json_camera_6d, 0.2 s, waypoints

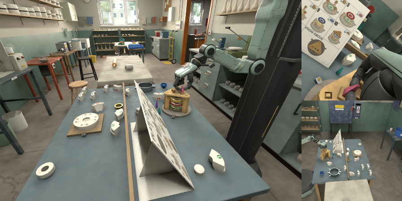R 189 -63 833, -3 87 48, -99 4 -14, 2, tips 23 41 129, 25 68 131, 8 55 76, -13 51 68. Base. Camera 501, -1 -88 -48
{"arm": {"position": [0.189, -0.063, 0.833], "rotation": [0.139, 0.483, -0.865, -0.990, 0.042, -0.136], "gripper": 0.002, "thumb": [0.023, 0.041, 0.129], "index": [0.025, 0.068, 0.131], "middle": [0.008, 0.055, 0.076], "ring": [-0.013, 0.051, 0.068]}, "base": [0.000, 0.000, 0.000]}

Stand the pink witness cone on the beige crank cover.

{"arm": {"position": [0.189, -0.063, 0.833], "rotation": [0.139, 0.483, -0.865, -0.990, 0.042, -0.135], "gripper": 0.005, "thumb": [0.023, 0.038, 0.129], "index": [0.025, 0.071, 0.131], "middle": [0.008, 0.054, 0.076], "ring": [-0.013, 0.051, 0.068]}, "base": [0.000, 0.000, 0.000]}
